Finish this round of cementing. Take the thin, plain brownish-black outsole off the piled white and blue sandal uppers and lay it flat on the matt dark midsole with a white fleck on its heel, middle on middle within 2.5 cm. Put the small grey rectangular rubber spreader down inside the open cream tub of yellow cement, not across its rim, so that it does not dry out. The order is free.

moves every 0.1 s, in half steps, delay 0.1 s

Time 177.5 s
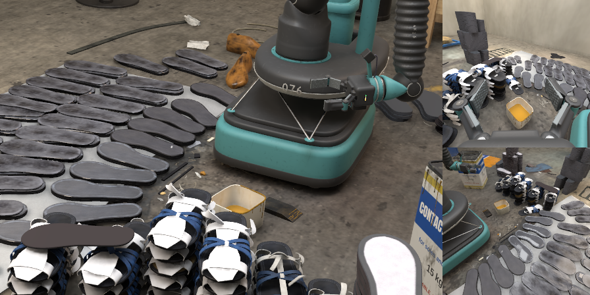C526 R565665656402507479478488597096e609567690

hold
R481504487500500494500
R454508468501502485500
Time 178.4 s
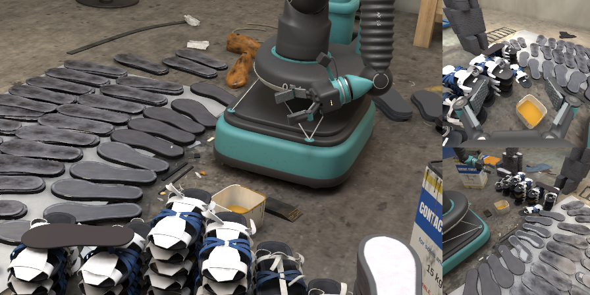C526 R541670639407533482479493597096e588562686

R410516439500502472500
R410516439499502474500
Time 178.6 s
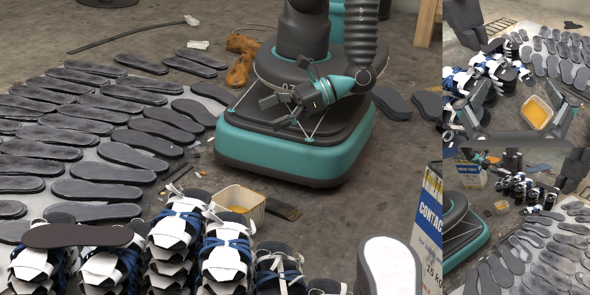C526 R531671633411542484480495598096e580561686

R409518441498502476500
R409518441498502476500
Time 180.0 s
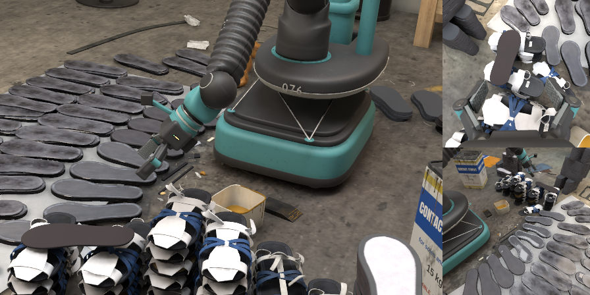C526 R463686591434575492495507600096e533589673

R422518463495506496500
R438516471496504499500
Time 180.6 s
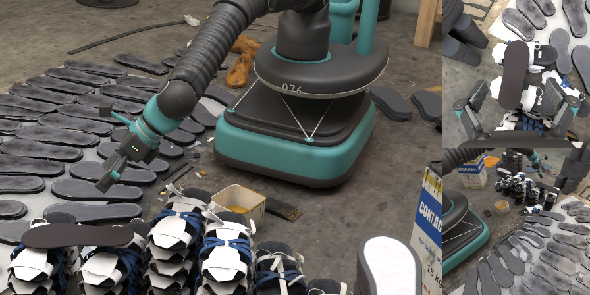C526 R447689584437577492499510600096e523611670

hold
R501502498
R501512498e501516498
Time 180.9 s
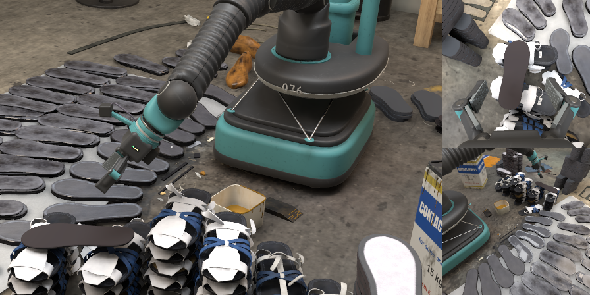C526 R447689584437577492499510600096e523611670

R500528500e501530498
R500544500e500544500
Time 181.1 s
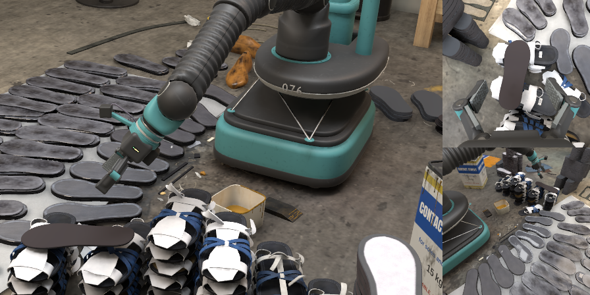C526 R447690584437577492499510599096e523612670

R500548500e501548498
R500550500e501550498
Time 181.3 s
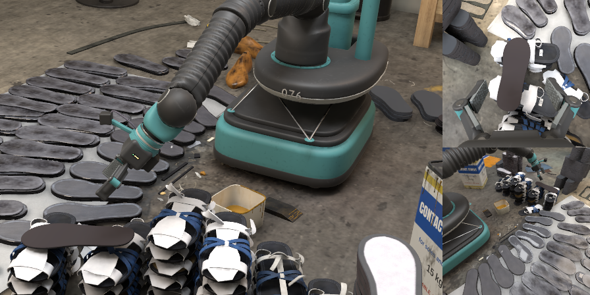C526 R447695584437577492499510600096e523617670

R500540500e500542500
R500524500e501528498
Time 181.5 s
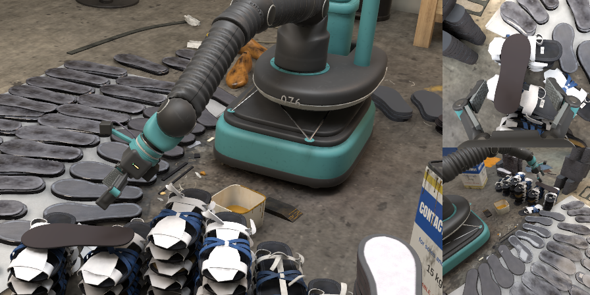C526 R447700584437577492499510600096e523622670

hold
R500500500
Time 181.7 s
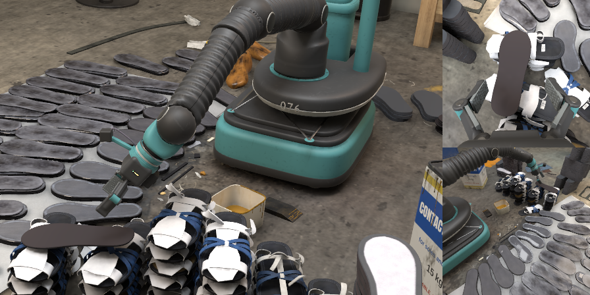C526 R447704584437577492499510600096e523625670

hold
hold
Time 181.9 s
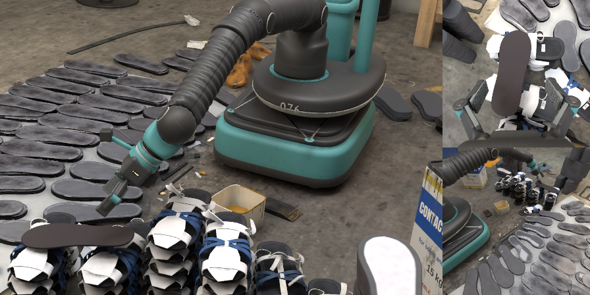C526 R447703584437577492499510599096e523625670

hold
R504520489500494496500
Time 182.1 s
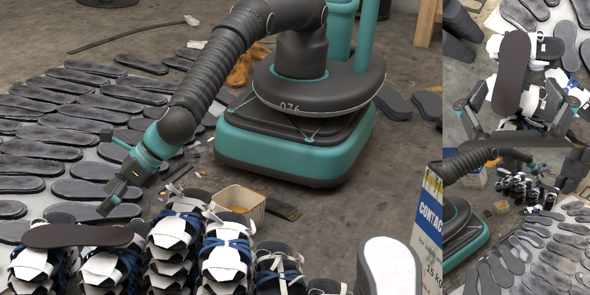C526 R447704584437577492499510600096e523625670

R506540479499488491500
R507552475500486489500
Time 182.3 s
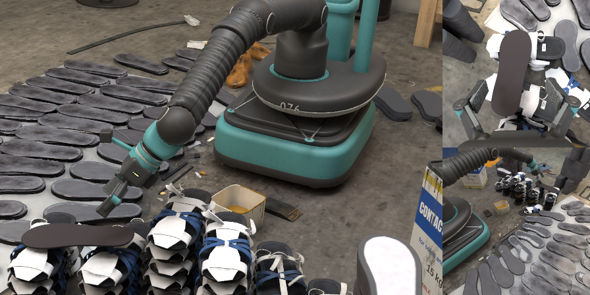C526 R447705583438578491498510599096e523626670

R505546474499488491500
R506540479500492494500
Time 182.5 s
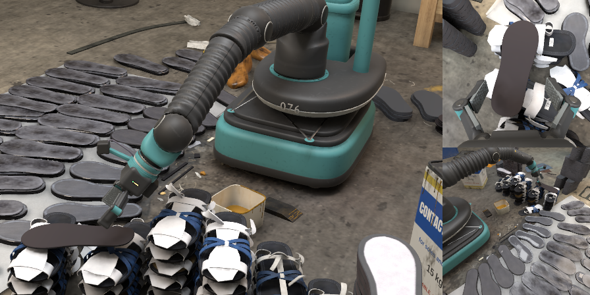C526 R448710580441580488493510599096e522632669

R506532485499496497500
R506526489
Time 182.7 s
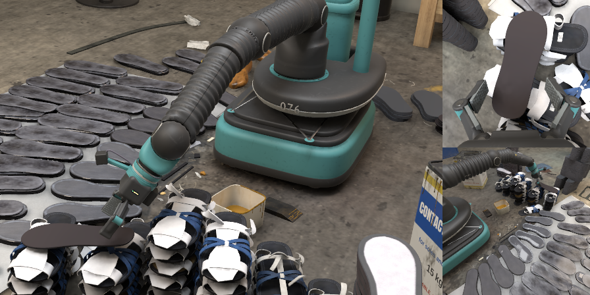C526 R449715578444582486491510599096e522638669

R505524491
R502516494
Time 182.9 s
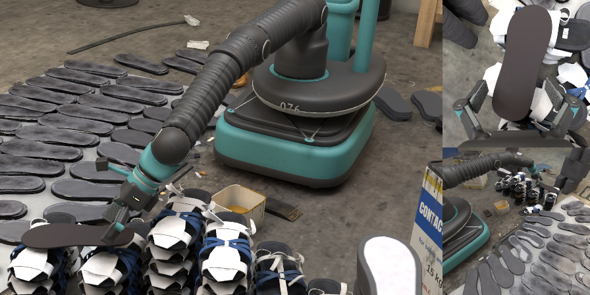C526 R449717577444582485490511599096e522642669

hold
hold
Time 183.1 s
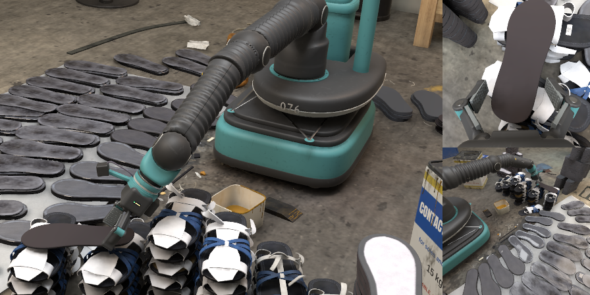C526 R450719576444582485490511599096e523646668

hold
R500500500500500500466
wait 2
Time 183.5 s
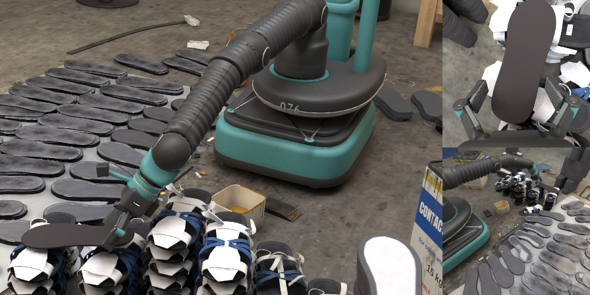C526 R450719576444581485490511599096e523646668

hold
hold
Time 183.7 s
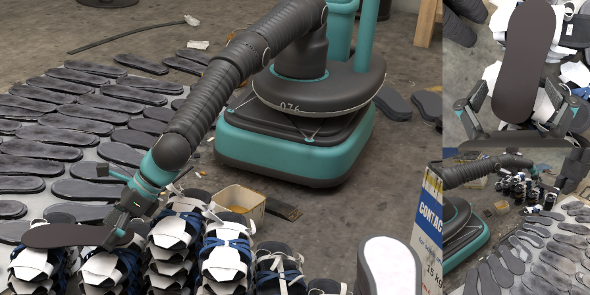C526 R450719576444582485490511599093e523646668

hold
hold
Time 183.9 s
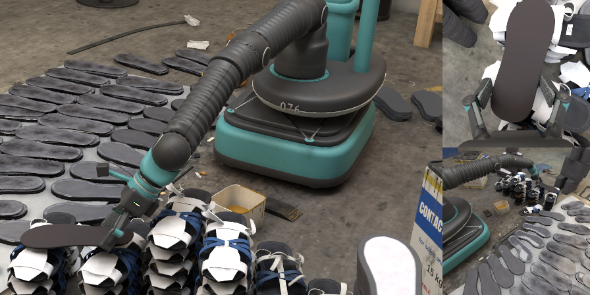C526 R450719576444581485490511599082e523646668

hold
R500472511
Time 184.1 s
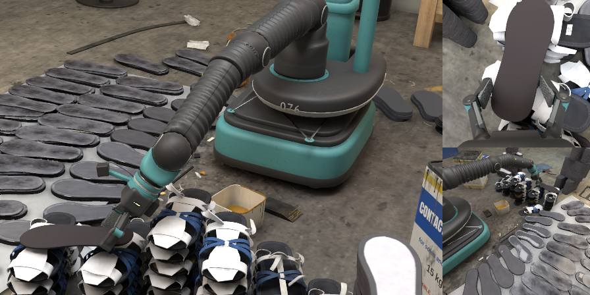C526 R450719576444581485490511599081e523646668

R502442524
R500420534498500499460
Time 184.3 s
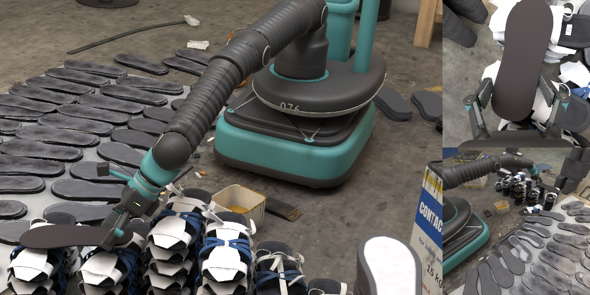C526 R450718577444581485490511599079e523642668

R497426542501500498490
R484430556501502498490
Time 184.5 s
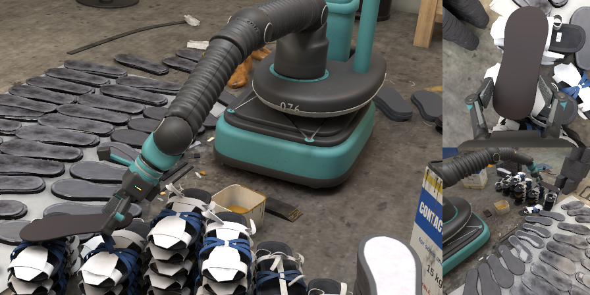C526 R450710580444581485490512599078e522628670

R468438574499504497490
R460454592499504497500
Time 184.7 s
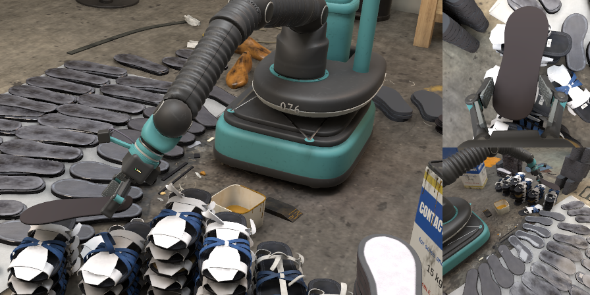C526 R449702586444581485490512599078e522617673

R461470599499504497500
R467490605499506497500
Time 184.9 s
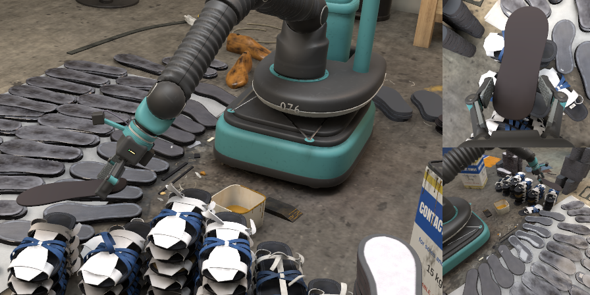C526 R444697595445582485491513599078e520606678

R477502609501506498500
R484514611501508498500
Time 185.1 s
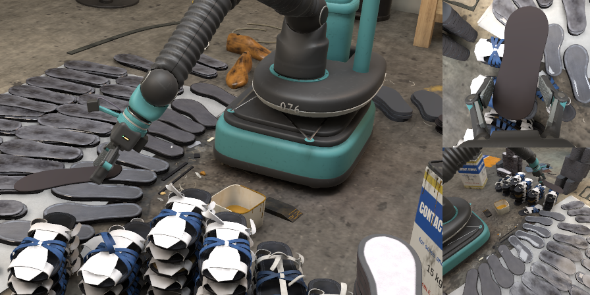C526 R441696606445582485493514599078e517598684

R489520611500508496500
R493526611500508496500
